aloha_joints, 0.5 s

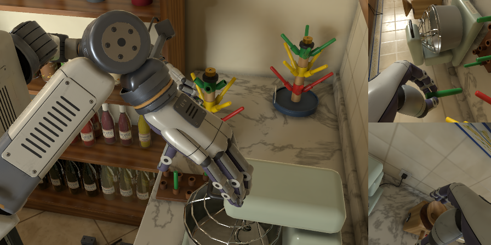R joints 103 22 -64 82 -115 102 -128, 619 -87 555, 0 0 -100, 100 0 0, 96, tips 15 -12 123, 21 106 124, 4 106 125, -13 107 122, -28 104 102. L joints -47 46 46 124 93 -34 -100, 422 459 261, 79 31 -53, -41 91 -9, 6, tips 15 -36 124, 23 -57 125, 6 -57 125, -10 -41 57, -21 -41 52. Torso joints 879. Base. Camera 740 -461 969, -28 72 -63, 93 36 -1
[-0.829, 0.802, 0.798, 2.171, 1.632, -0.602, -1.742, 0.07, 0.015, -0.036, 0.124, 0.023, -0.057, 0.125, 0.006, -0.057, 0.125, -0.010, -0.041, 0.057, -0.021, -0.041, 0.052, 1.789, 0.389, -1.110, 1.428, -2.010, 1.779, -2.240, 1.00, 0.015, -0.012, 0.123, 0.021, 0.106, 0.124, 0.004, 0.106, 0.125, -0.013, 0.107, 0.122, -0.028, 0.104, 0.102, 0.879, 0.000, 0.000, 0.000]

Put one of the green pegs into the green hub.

[-0.780, 0.460, 1.163, 2.076, 2.107, -0.976, -2.330, 0.00, 0.017, -0.045, 0.121, 0.022, -0.052, 0.123, 0.006, -0.052, 0.123, -0.010, -0.043, 0.056, -0.021, -0.042, 0.051, 1.788, 0.388, -1.111, 1.430, -2.012, 1.778, -2.239, 1.00, 0.015, -0.012, 0.123, 0.021, 0.106, 0.124, 0.004, 0.106, 0.125, -0.013, 0.107, 0.122, -0.028, 0.104, 0.102, 0.880, 0.000, 0.000, 0.001]
